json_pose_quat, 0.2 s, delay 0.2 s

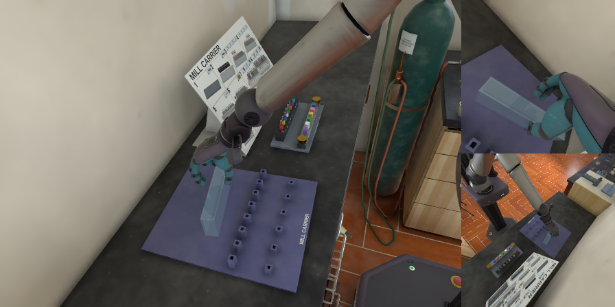R 660 160 101, 0 0 -100, 97 25 0, 47, tips 15 16 124, 24 77 125, 6 78 125, -10 40 66, -21 39 59. Base. Camera 339 593 673, 38 -63 -68, -90 -41 -13
{"arm": {"position": [0.660, 0.160, 0.101], "rotation": [0.001, 0.613, 0.790, -0.002], "gripper": 0.047, "thumb": [0.015, 0.016, 0.124], "index": [0.024, 0.077, 0.125], "middle": [0.006, 0.078, 0.125], "ring": [-0.010, 0.040, 0.066], "little": [-0.021, 0.039, 0.059]}, "base": [0.000, 0.000, 0.000]}

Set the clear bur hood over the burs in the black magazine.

{"arm": {"position": [0.660, 0.159, 0.093], "gripper": 0.046, "ring": [-0.010, 0.040, 0.067]}}
